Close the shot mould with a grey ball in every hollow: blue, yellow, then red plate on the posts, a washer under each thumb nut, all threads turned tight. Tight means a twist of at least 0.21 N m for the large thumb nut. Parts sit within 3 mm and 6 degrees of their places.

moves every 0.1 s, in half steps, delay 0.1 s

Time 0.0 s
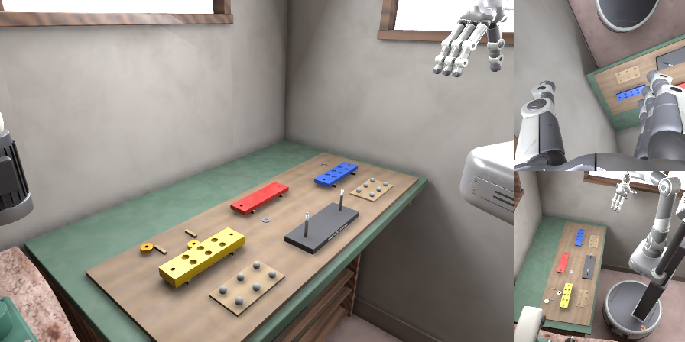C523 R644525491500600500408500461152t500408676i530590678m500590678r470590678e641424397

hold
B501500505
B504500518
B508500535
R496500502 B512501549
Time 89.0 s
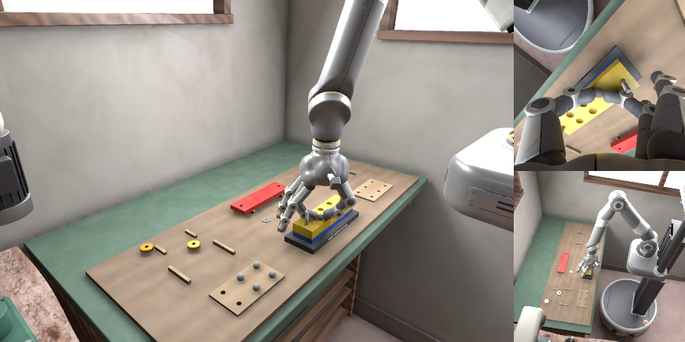C523 R538609433500600500400500498012t500481658i530596676m500516660r470594676e571446427

Ri500503498m500503500r500504498
Rt500498500i500513493r500513494
Rt500499501i500519489m500502501r500520489
R500496500t500500501i500519488
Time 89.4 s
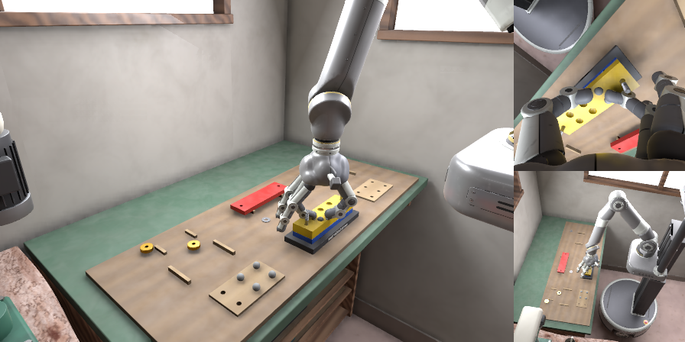C523 R538608433500600500400500498018t500477657i530600674m500519659r470599674e571446426

R500480500i500515489r500515490
R497460495i500510492r500511492
R478440479i500506495r500509493
R455434463i500503497
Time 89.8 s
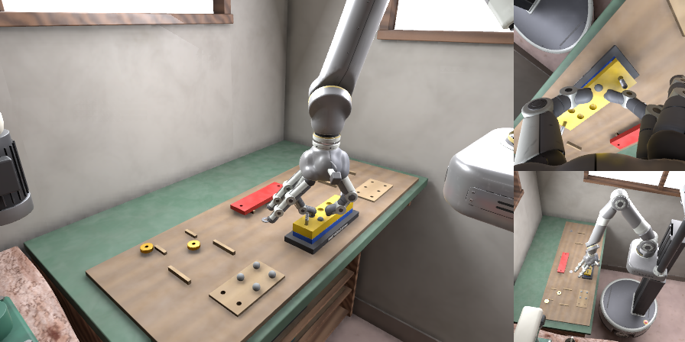C523 R538602432500600500400500498019t500477657i530622659m500520660r470620661e577441423

R434452445i500502498r500503497
R423478434
R417494431
R416500429
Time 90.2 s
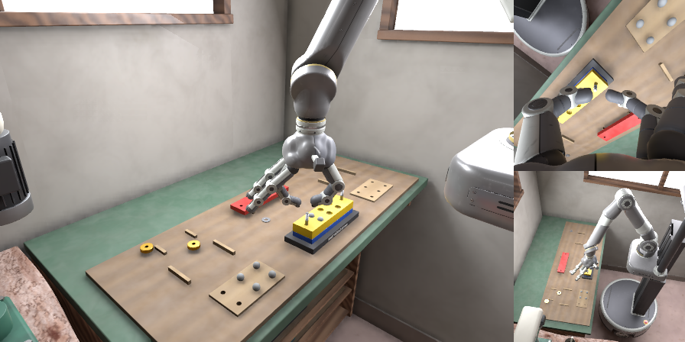C523 R523594420500600501400500498019t500477658i530624657m500520660r470624657e572440416

R416502429
R418508430
R419520431
R424532435
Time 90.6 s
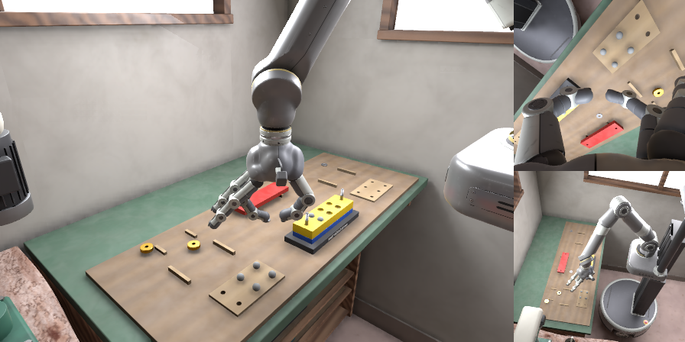C523 R507594406501600500400501498019t500477658i530624657m500520660r470624657e563444411

R436550445
R449564458e439558489
R471560476
R489548491
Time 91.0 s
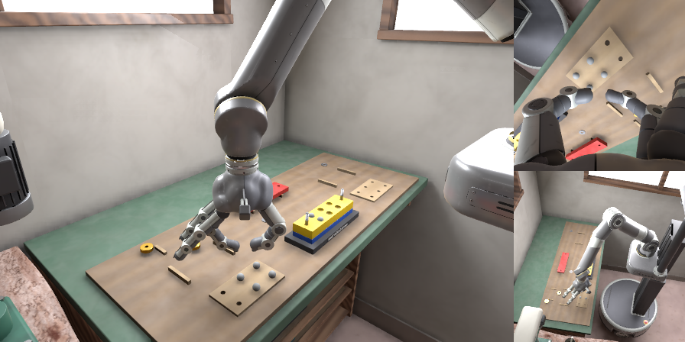C523 R492605394501600500400501498019t500477658i530624657m500520660r470624657e548456406

R498530499
R500516500
hold
R500502500
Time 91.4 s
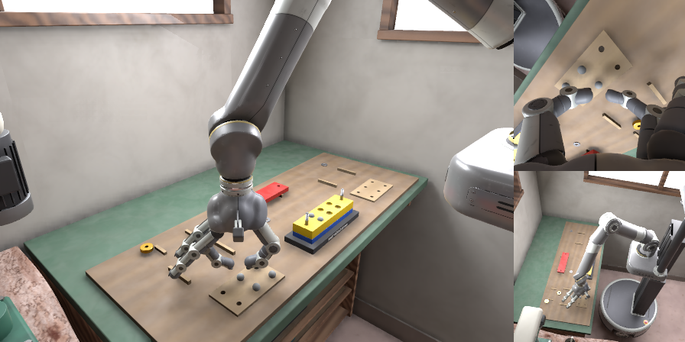C523 R491613392501600500400501498019t500477658i530624657m500520660r470624657e544461405

hold
hold
hold
R502510501
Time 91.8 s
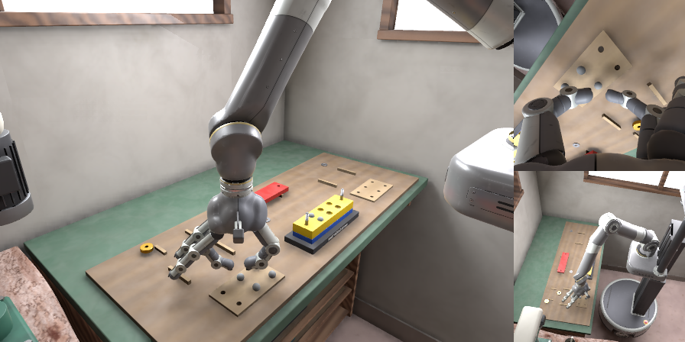C523 R491613392500600500400500498019t500477658i530624657m500520660r470624657e544461405

R502520501
R500528500
R500528500
R502522501
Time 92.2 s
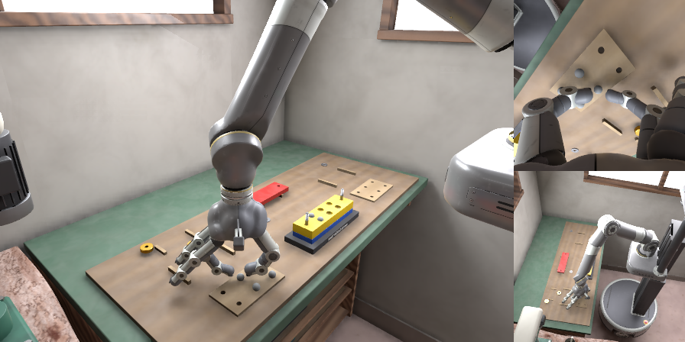C523 R491618392500600500400500498019t500477658i530624657m500520660r470624657e541465405

R502514501
R500506500
R500502500
Rt500504500m500496500
Rt500505500m500495500
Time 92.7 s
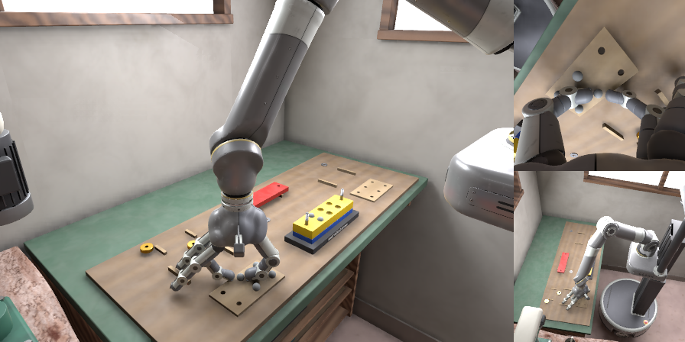C523 R491620393500600500400500498019t500477658i530624657m500520660r470624657e540466405

hold
Rt500500501m500495500
Rt500500499m500497499
Rt500505497i500495505m500491495r500495504
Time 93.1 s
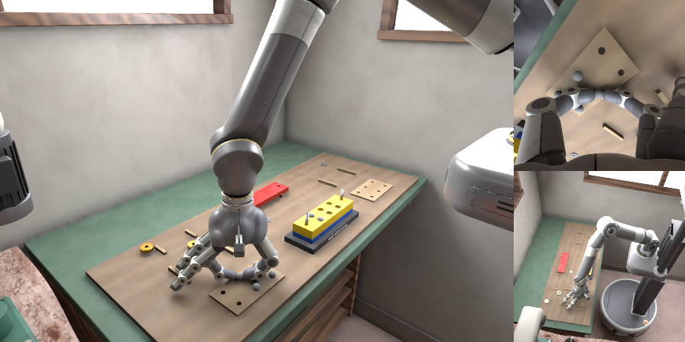C523 R491620393500600500400500498012t500481658i530624657m500516660r470624657e540466405

Rt500510494i500493506m500485491r500493506
Rt500511494i500493506m500484490r500492506
R500498500t500511495i500490508m500483491r500492506
R500488500i500494505r500492506
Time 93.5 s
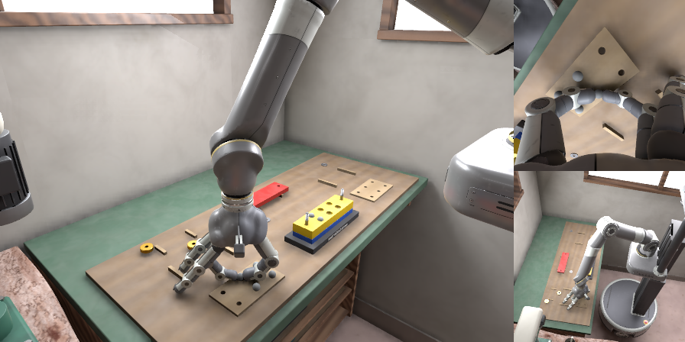C523 R491620393500600500400500498009t500482657i530616664m500514659r470619661e540466405

R502474501i500495503r500492506
R506444508r500492505
R517420517i500496502r500492505
R533416535i500494504r500492505
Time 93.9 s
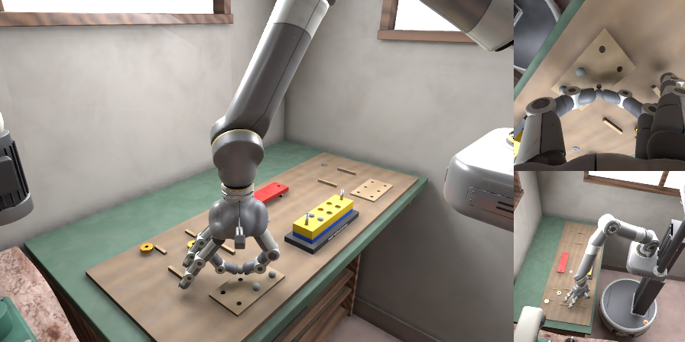C523 R492611394500600500400500498008t500482657i530608670m500514659r470609669e547458406

R549428551i500493504r500492505
R560446565r500491504
R567462573r500492504
R571478577i500497501
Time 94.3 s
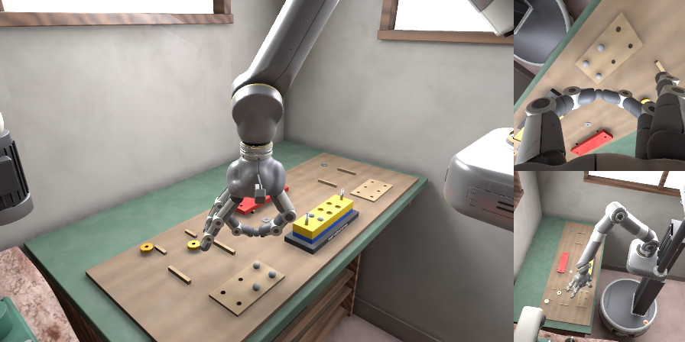C523 R503597405499600500400499498008t500482657i530601674m500514659r470598674e562446412

R573488578
R575496579i500497501
R575500579i500496501
R573504578
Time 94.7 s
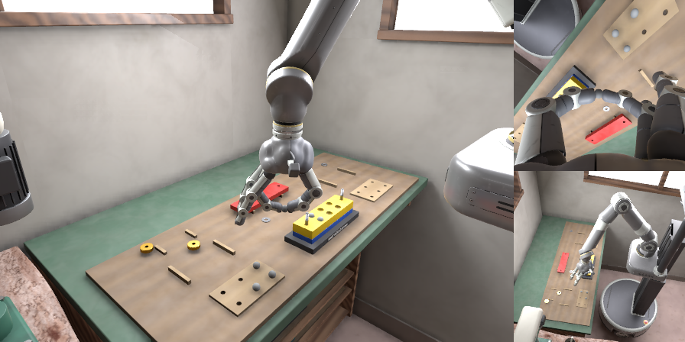C523 R517595421500600500400500498008t500482657i530598675m500514659r470595676e570442418

R574510577
R573518575
R568528572
R548544552
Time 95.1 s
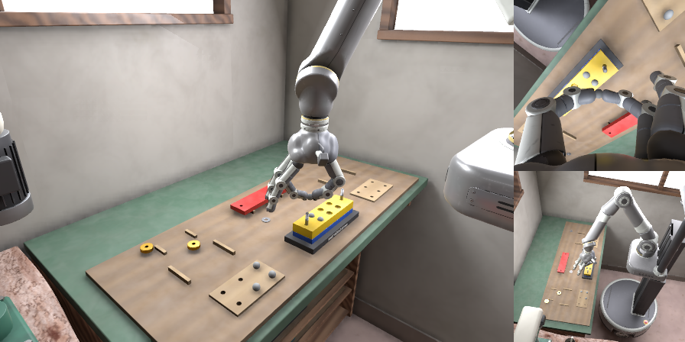C523 R535598440500600500400500498008t500482657i530595676m500514659r470595676e581442429

R526552529
R511542512
R503526503t500508496m500487493
R501512498t500503499m500495498
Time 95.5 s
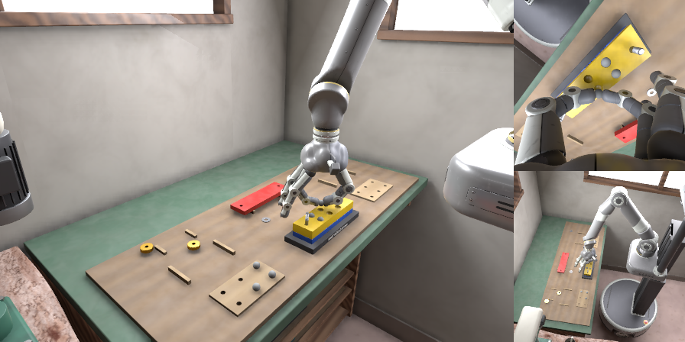C523 R541607445500600500400500498008t500482657i530595676m500514659r470595676e577448434

R500506500t500499500m500501500
Rt500498500m500502500
Rt500497499m500503499
Rt500496499m500503499
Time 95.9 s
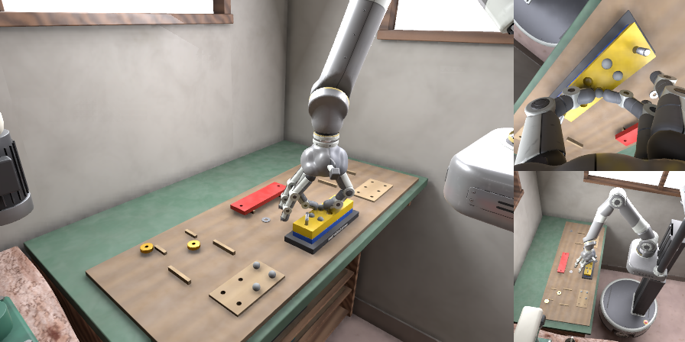C523 R541609445500600500400500498012t500481658i530595676m500516660r470595676e576448434

Rt500497500i500502499m500503500r500502499
Ri500512494r500512494
Ri500520489m500502501r500519489
R500498500i500517490r500519488
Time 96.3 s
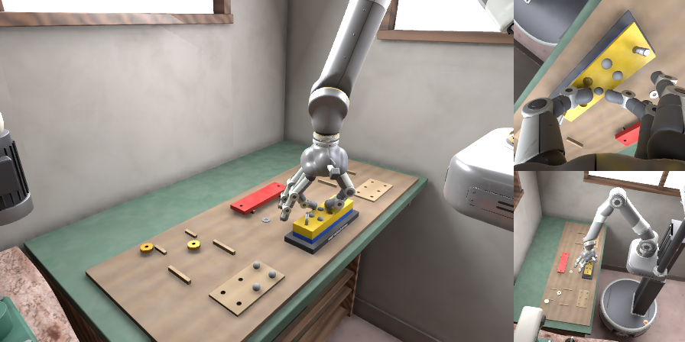C523 R541608445500600500400500498018t500478657i530598674m500519659r470598675e576448433

R498482499i500514491r500516489
R496466492i500511492r500512491
R480456468i500509493r500508494
R460456441r500504496
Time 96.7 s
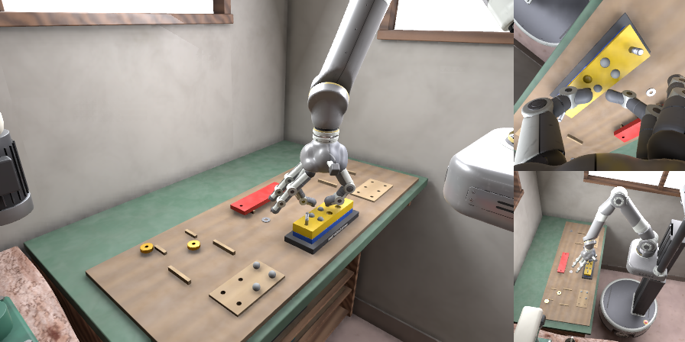C523 R540603444500600500400500498020t500477657i530620661m500520660r470621660e579444430

R446466424i500503497r500502498e486482460
R441480418e475492464
R442490419r500501499e465500461
R442496416
